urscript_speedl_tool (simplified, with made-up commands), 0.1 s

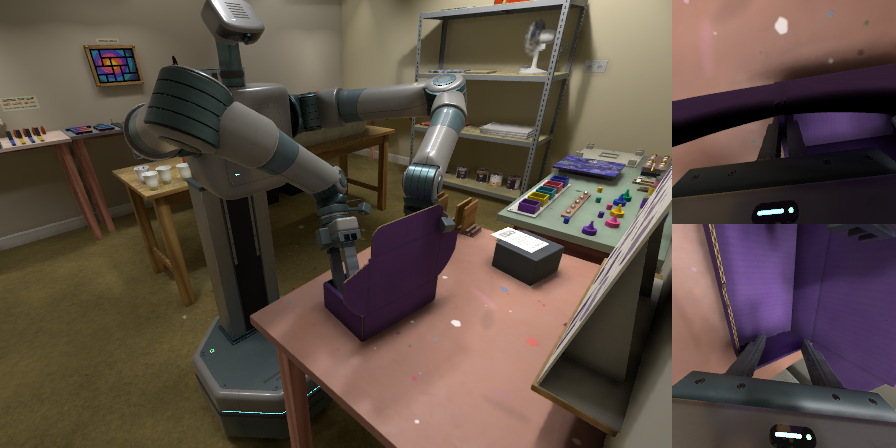R 16 466 566, 17 80 -58, 36 -60 -72, 67. L 173 510 682, -1 100 -1, -82 -2 -57, 10. Base. Camera 524, -1 45 89, 100 3 0

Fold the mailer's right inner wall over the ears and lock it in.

right: speedl(in_tool([-0.008, -0.002, 0.012, -0.02, 0.04, -0.07]), a=5)
right: rq_move(126)
left: speedl(in_tool([0.000, 0.000, 0.000, 0.00, 0.00, 0.00]), a=5)
left: rq_move(255)
set_base([0.000, 0.000, 0.00])
